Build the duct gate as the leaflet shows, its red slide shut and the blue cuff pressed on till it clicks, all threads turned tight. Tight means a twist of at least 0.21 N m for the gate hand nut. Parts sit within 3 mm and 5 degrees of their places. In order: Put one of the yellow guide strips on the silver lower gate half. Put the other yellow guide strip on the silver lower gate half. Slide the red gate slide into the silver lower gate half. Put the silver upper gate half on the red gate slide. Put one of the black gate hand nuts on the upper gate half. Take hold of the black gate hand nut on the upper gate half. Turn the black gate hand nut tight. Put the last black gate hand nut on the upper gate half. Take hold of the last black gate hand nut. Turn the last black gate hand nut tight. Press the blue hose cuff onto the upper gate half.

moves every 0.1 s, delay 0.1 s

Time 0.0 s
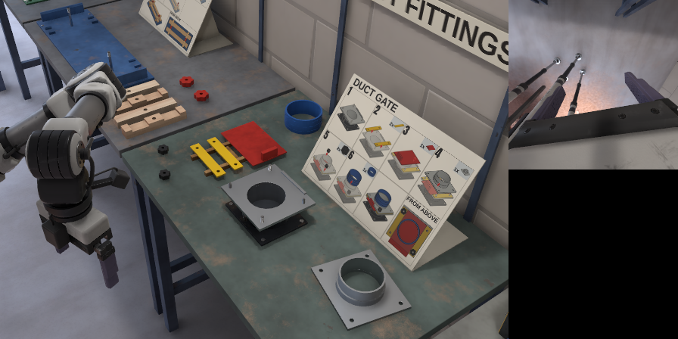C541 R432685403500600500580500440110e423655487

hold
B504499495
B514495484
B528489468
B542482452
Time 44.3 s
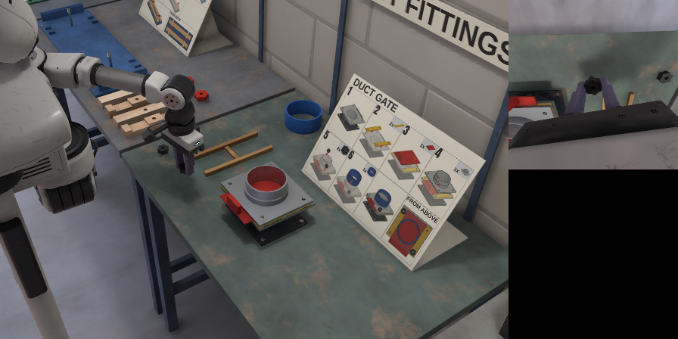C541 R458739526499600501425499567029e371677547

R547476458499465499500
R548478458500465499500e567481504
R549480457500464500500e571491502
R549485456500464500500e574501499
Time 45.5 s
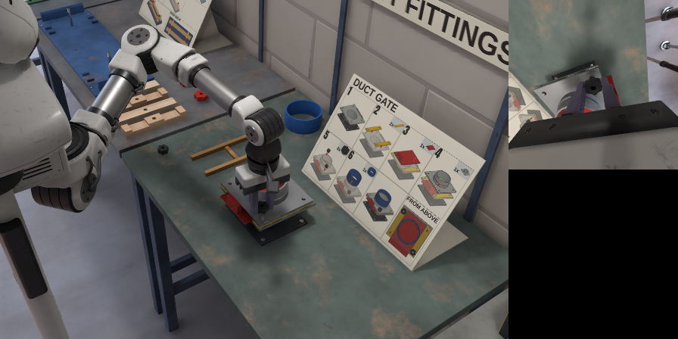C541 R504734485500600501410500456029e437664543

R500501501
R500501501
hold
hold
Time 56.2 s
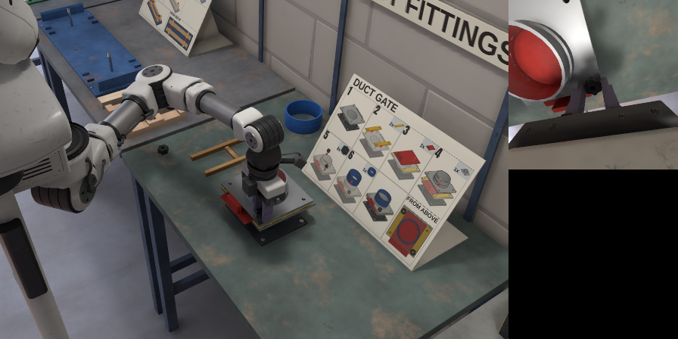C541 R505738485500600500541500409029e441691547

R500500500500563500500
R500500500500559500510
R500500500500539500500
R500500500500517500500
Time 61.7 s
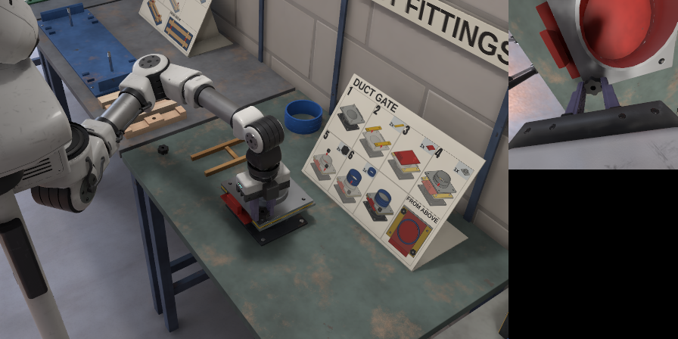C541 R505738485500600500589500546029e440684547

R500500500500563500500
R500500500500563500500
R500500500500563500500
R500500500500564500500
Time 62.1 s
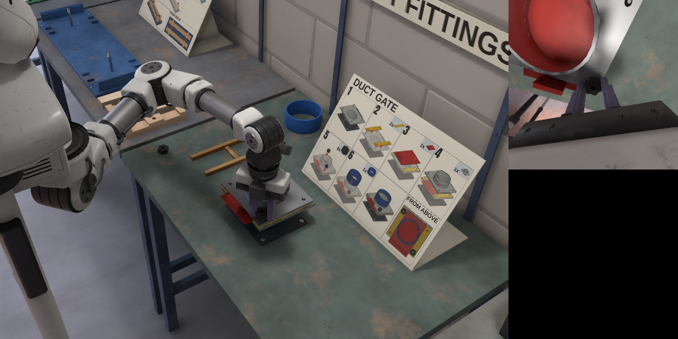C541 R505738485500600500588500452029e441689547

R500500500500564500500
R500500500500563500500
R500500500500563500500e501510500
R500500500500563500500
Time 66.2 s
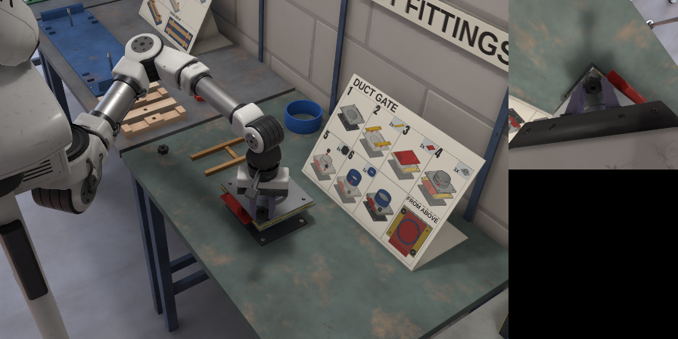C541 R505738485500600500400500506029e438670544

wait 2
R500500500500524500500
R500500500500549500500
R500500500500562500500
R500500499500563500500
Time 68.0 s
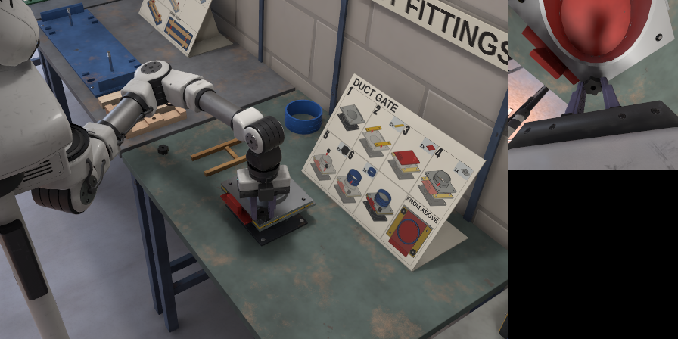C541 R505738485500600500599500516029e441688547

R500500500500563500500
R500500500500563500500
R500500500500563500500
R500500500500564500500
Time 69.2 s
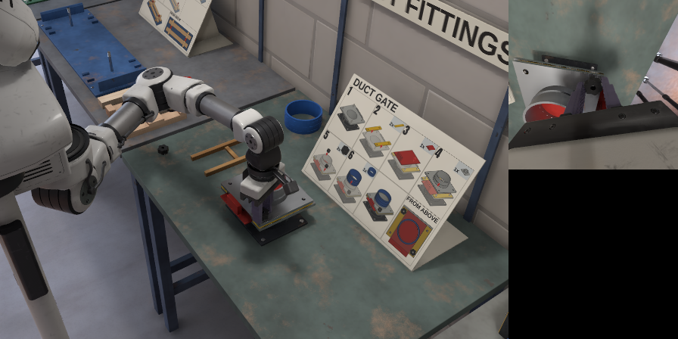C541 R505738485500600500444500417038e441692547

hold
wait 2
R500500500500476500500
R500500500500451500500
R500500500500437500500
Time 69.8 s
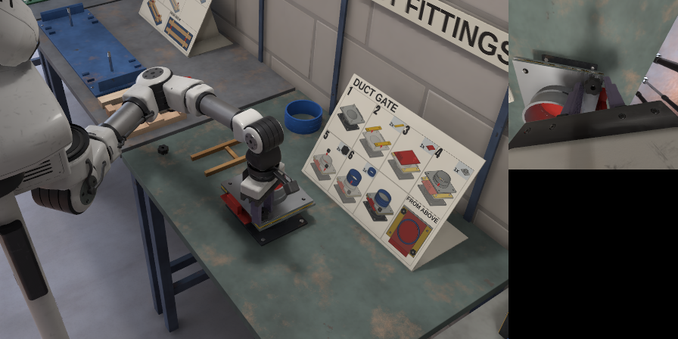C541 R505738485500600500453500412039e441692547

R500500500500437500500
R500500500500437500500
R500500500500437500500
R500500500500437500500
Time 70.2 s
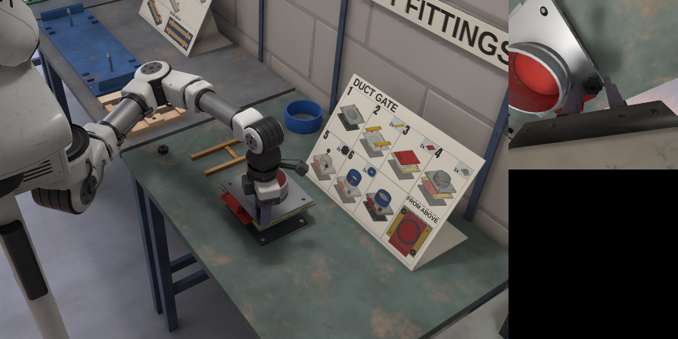C541 R505738485500600500536500407039e441688547

R500500500500437500500
R500500500500436500500
R500500500500436500500
R500500500500437500500
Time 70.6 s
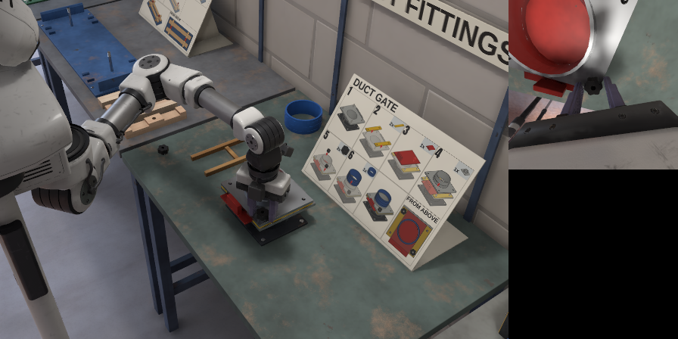C541 R505738485500600501595501468039e440683547

R500500500500437499500
R500500500500437499500
R500500500500437500500e497489499
R500499500500437500500
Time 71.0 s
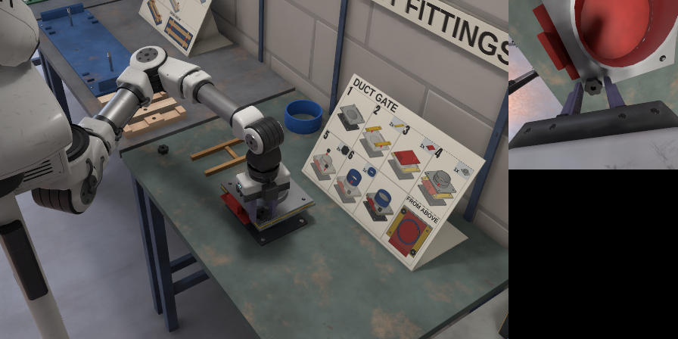C541 R505739485500600501585500552039e439678546

R500500500500436500500
R500500500500436500500
R500500500500437500500
R500500500500437500500
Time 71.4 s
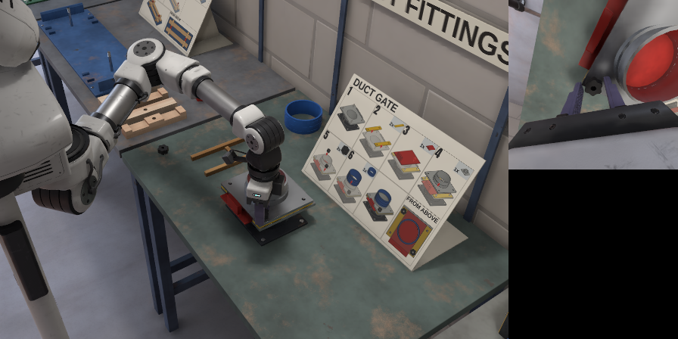C541 R505739485499600500514500599039e439672545

R500500500500437500500e498490498
R500500500500437499500e500502501
R500500500500437500500
R500500500500437500500e500504501
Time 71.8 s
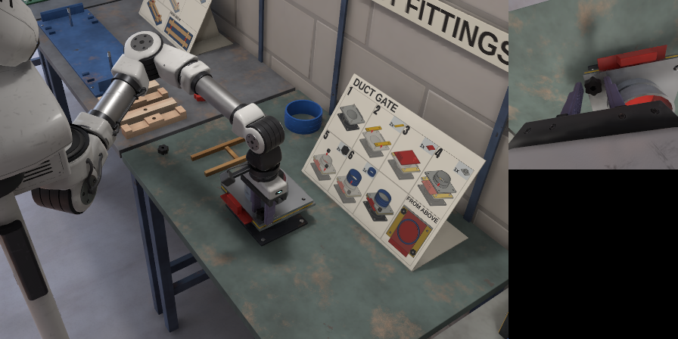C541 R505738485500600500442500582039e438668544

R500500500500440500482e500504501
R500500500500461500500
R500500500500483500500
hold
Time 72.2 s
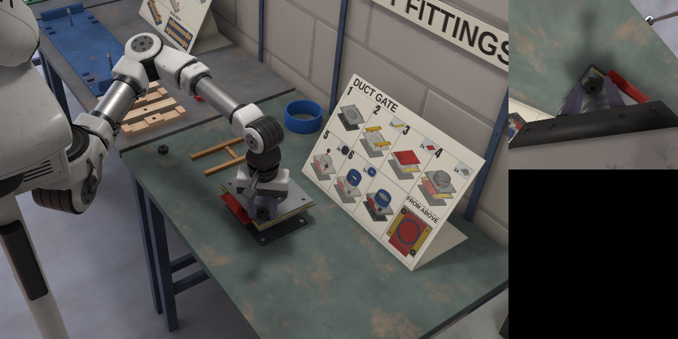C541 R505738485500600500400500509039e438669544

hold
hold
hold
hold
R500500500500523500500
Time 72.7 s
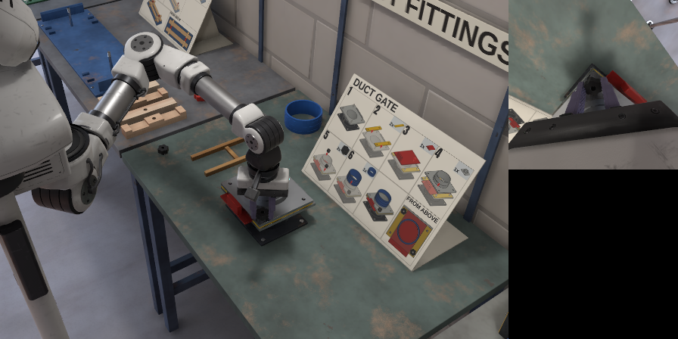C541 R505738485500600500400500506029e438668544

R500500500500545500500
R500500500500558500500
R500500500500558500500e502516504
R500500500500559500500
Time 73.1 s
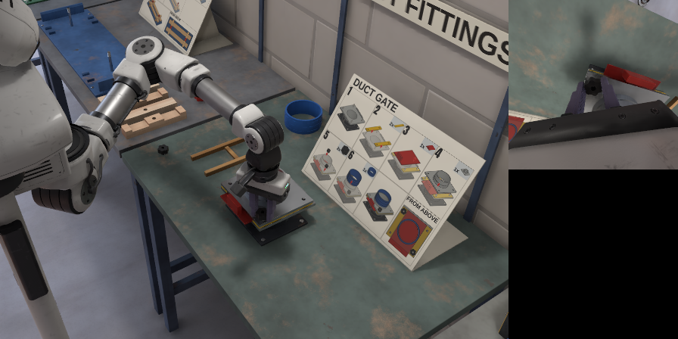C541 R505739485500600500415500552029e438672545

R500500500500559500500
R500500500500559500500
R500500500500559500500
R500500500500559500500e503516502
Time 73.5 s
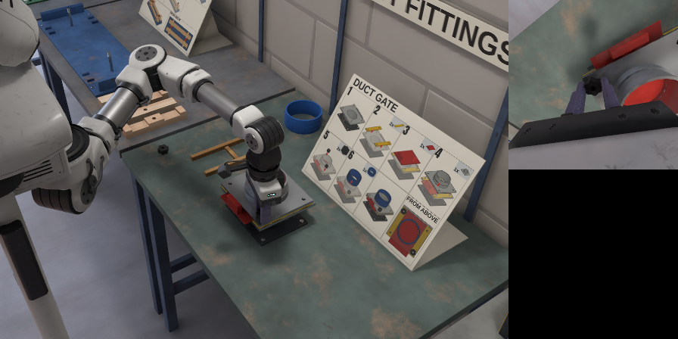C541 R505739485500600500479500598029e439678546

R500500500500559500500
R500500500500559500500
R500500500500558500500
R500500500500558500500
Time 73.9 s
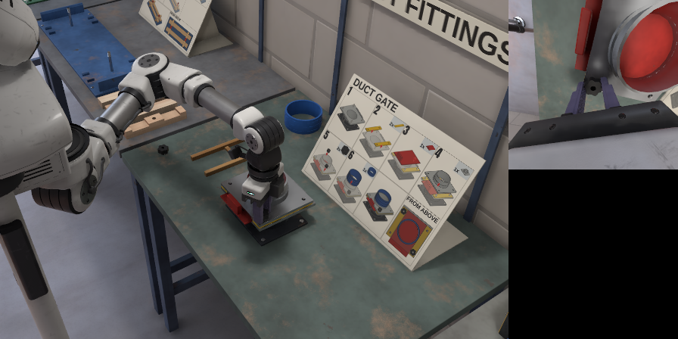C541 R505739485500600500557500582029e440683547

R500500500500559500500
R500500500500559500500
R500500500500559500500
R500500499500559500500
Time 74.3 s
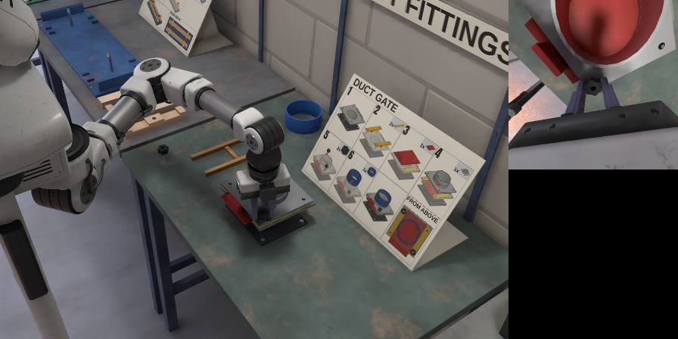C541 R505739485500600500599500516029e440687547

R500500499500559500500e501512501
R500500499500559500500
R500500500500558500500
R500500500500553500500
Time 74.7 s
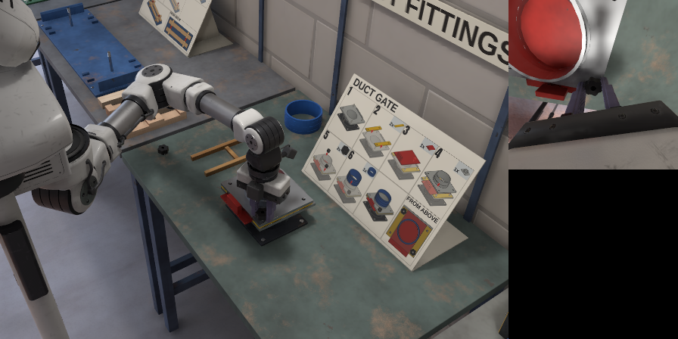C541 R505739485500600501580500440029e441691547

R500500500500546500500
R500500500500535500500
R500500500500524500490
R499500500500513500500
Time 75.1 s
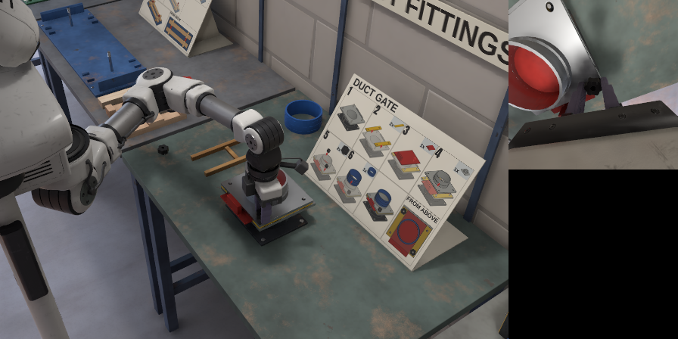C541 R505739485500600500529500404029e441693547

hold
hold
R499500500500502501500
hold
hold
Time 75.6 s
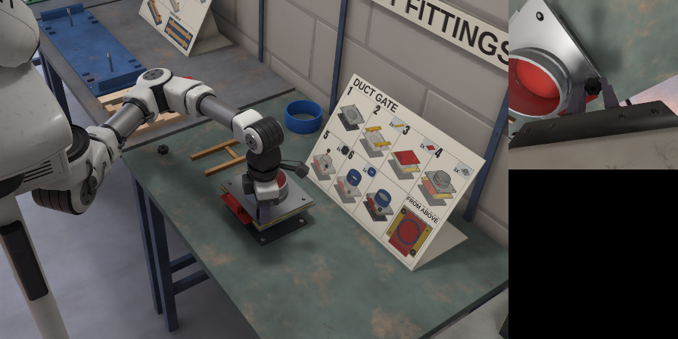C541 R505739485500600500519500402028e441693547

R499500500500501500512
hold
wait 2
R500500500
hold
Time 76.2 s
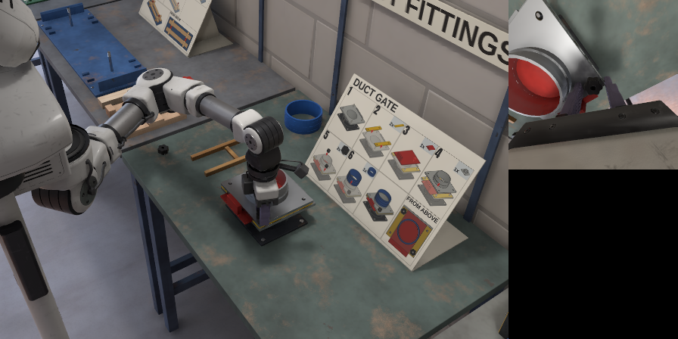C541 R505739485500600500518500402040e441693547

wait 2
R500495500
R500489500e498483500
R499476502500499500500e496471499
R495467506500495500500e490469501
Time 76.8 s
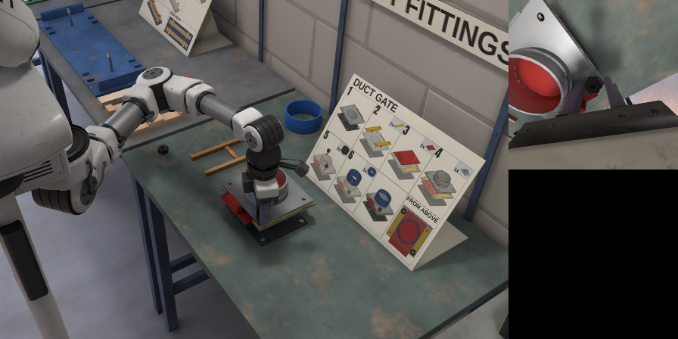C541 R505737485500600500518500402040e441691547

R483466520500484500500e474478507
R471473536500472500508
R462484547500464500500
R459492551500460500500
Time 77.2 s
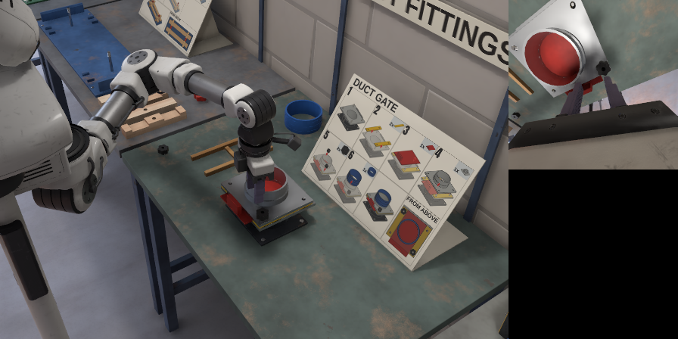C541 R499725492500600500538500407040e431681550

R458499552500459501500
R457502552500459501500
R457505552500459501500
R457507552500459500500
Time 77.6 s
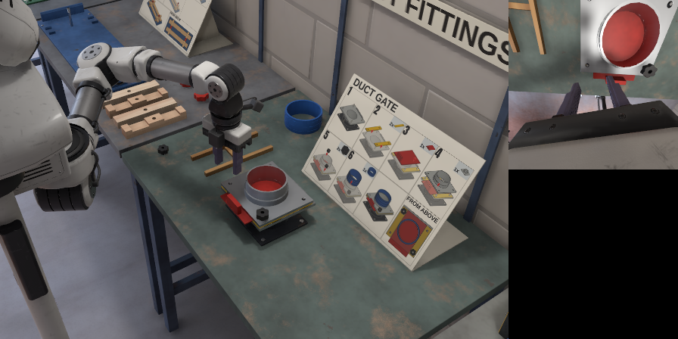C541 R482723513500600500581500441048e404680554

R458509552500459500500
R458511551500460500500
R459513551500460501500
R459515551500460501500
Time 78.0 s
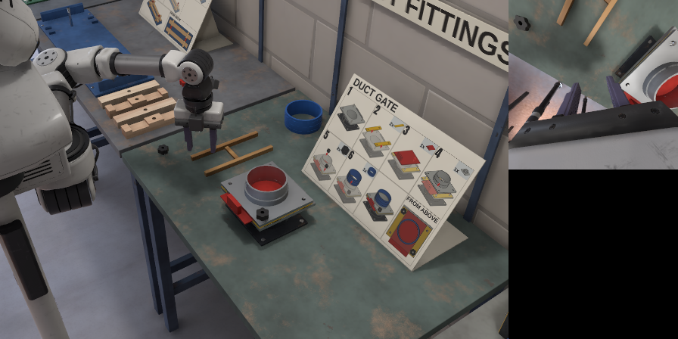C541 R465726533500600500600500494048e378683550

R459517551501460500500
R459519550501461500500
R461523549501462500500
R463527546500464500500
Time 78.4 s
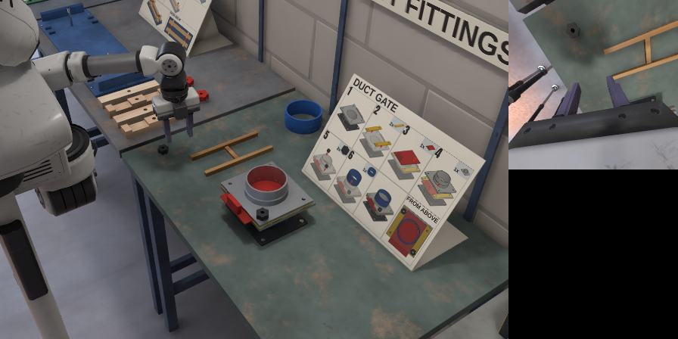C541 R448733554500600500588500548048e360686543

R470531536500471500500
R479532525500480500500
R490525513501490501500
R497515505
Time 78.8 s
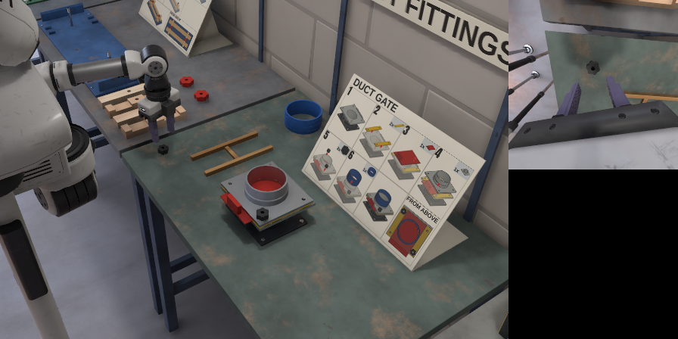C541 R436745569500600499561500579048e351691538

hold
R500502500
R500500500
hold
hold
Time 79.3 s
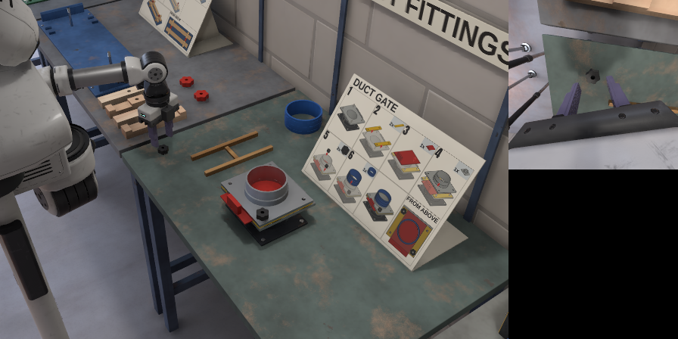C541 R435749570499600500559500581048e351693538

R500503500
R500506500
R499512500
R499515500
R499518501
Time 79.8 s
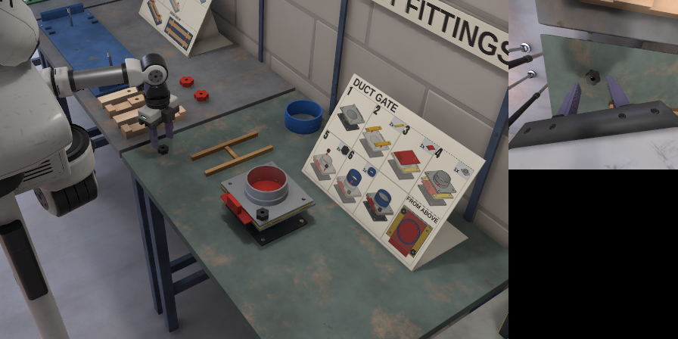C541 R435751570499600500559500581048e351694538

R500517500
R500513500
R500509500
hold
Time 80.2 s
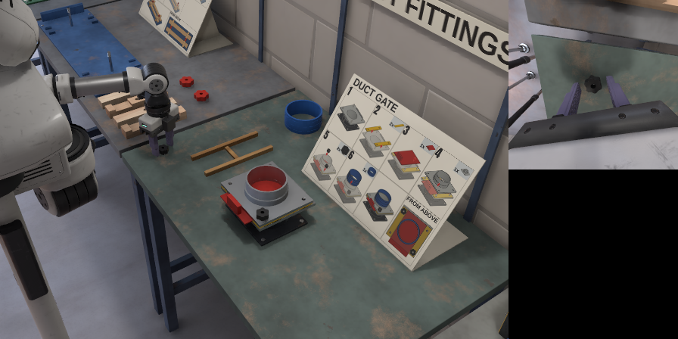C541 R435758570499600500559500581048e351697538

hold
R500500500
R500500500500500500473
hold
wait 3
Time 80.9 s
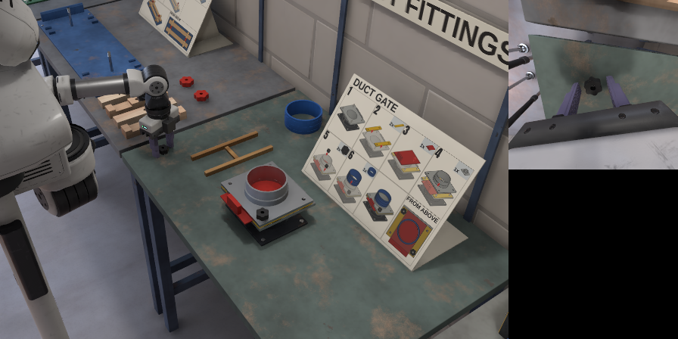C541 R435759570499600500559500581048e351697538

hold
hold
hold
hold
R500500500500500500490
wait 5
R504494498500495500500
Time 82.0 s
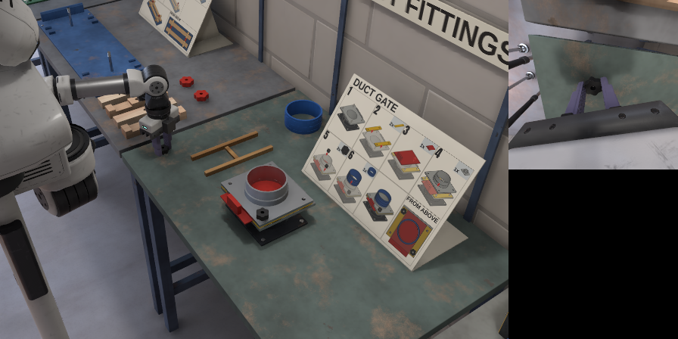C541 R435759570499600500559500581029e351697538

R509487495500488500500
R521480489500474499500
R532478483500461499500
R541479479500452500500
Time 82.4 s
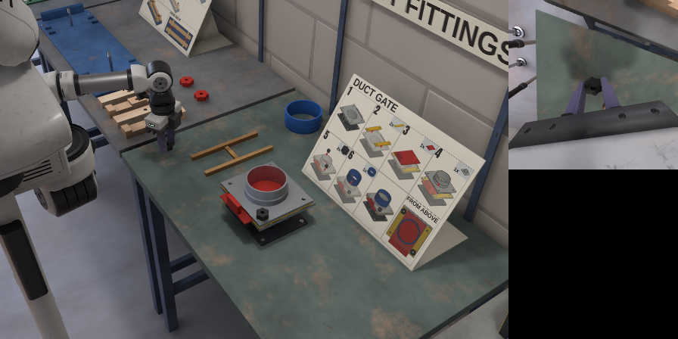C541 R440753567500600500537500593029e353695539

R544480478499447500500
R545482477499445500500e536488518
R544482478500445499500e538488516
R544484477500445500500e541487515
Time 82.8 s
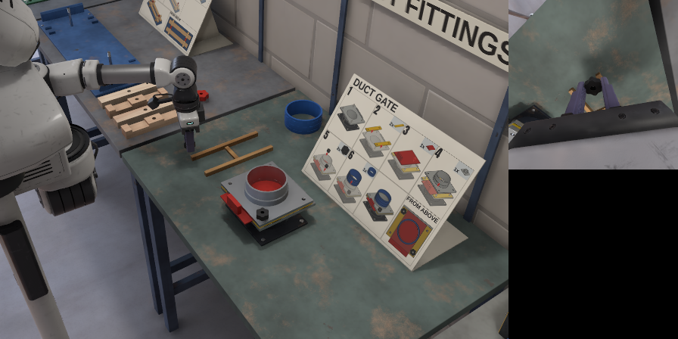C541 R457745558500600500467500594029e367689547

R544484477500445500500
R544485477500445500500
R544485478500445499500
R545486478500445499500
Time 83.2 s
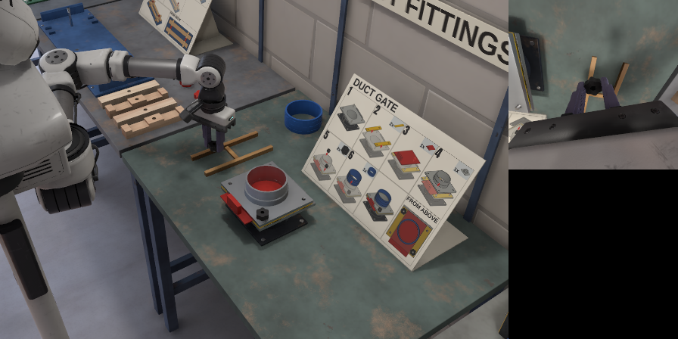C541 R475739549499600500411499546029e383683552

R545487477500445500500
R544488477500445500500
R544489477500445500500
R543491478500446499500
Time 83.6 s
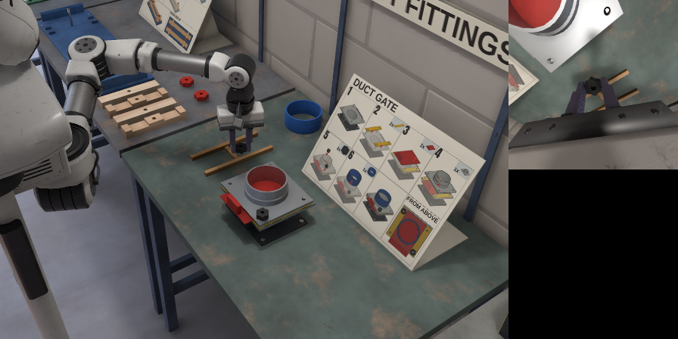C541 R493734540500600500404500472029e402675553

R541493479500449500500
R532500483500460500500e533495494
R522507489500473500500e523501496
R511509495500486499500
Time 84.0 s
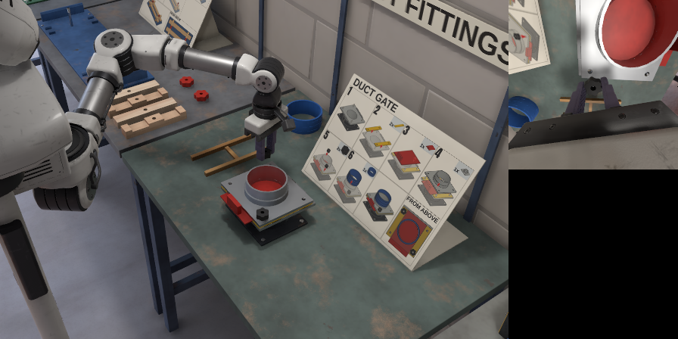C541 R507732533499600500435500424029e419669550

R504505498
R500502500
R499501500500500500500
hold
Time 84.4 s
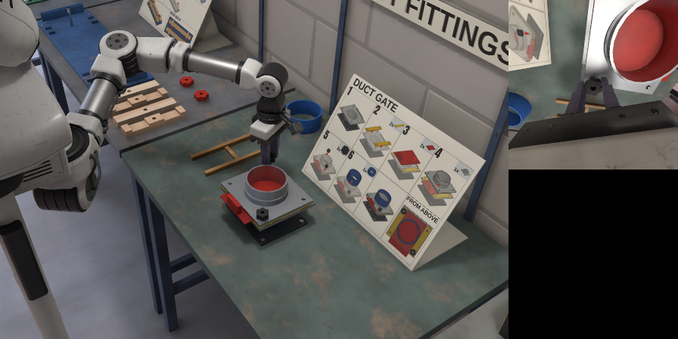C541 R510735532500600500445500417029e422670550

R500500500
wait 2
R500501500
R501502500
R501504499
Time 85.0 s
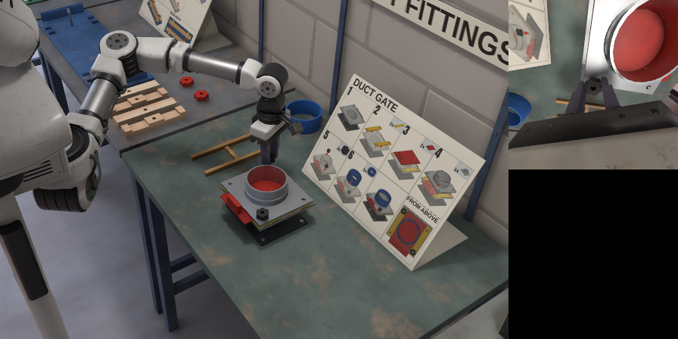C541 R510735532500600500445500417029e422670550

R501505499
R501505499
R501504500
R500503500
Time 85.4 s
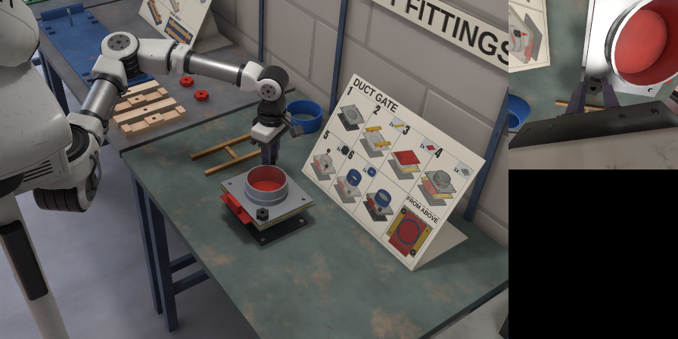C541 R510737532500600500445500417029e422671550

R500502500
R500501500
hold
hold
R500501500500524500500
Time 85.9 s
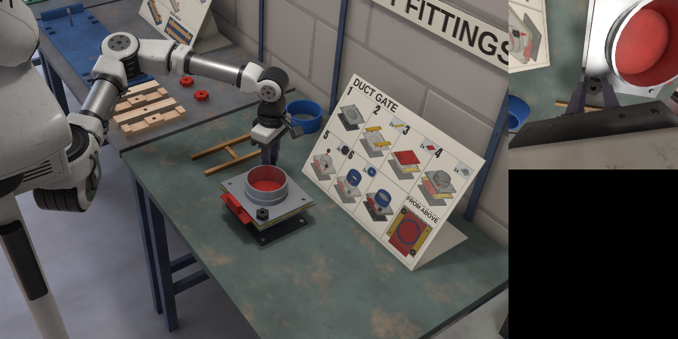C541 R510737532500600500445500417029e422671550

R500501500500549500500
R500501500500563500500
R500501500500564500500
R500501500500565500500
